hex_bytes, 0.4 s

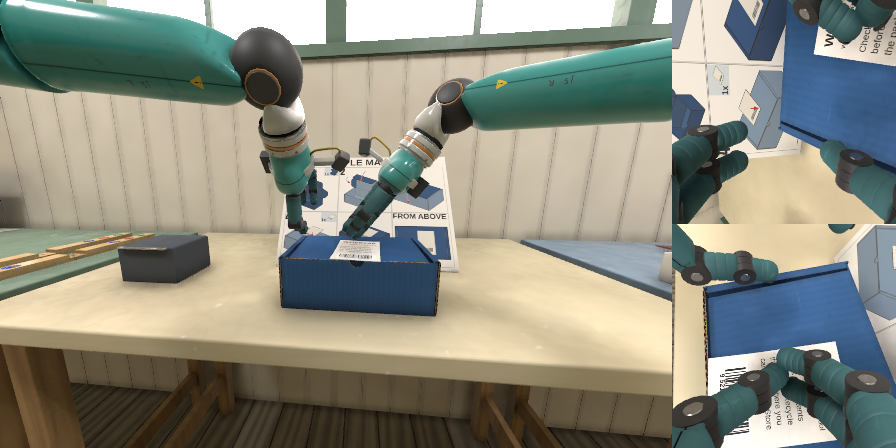R 31 78 398, -59 79 15, 25 0 97, 0, tips 0 -6 145, 12 3 146, -12 5 146. L -57 54 431, 6 71 71, -6 71 -70, 49, tips 0 34 145, 12 -33 147, -12 -33 147. Base. Camera 999, 0 17 98, 100 0 0

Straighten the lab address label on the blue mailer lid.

84B8DF8487FD801816FFF8008008008008008008008008008308A48EE7F67F88029AB800800800800800800800800800800800800
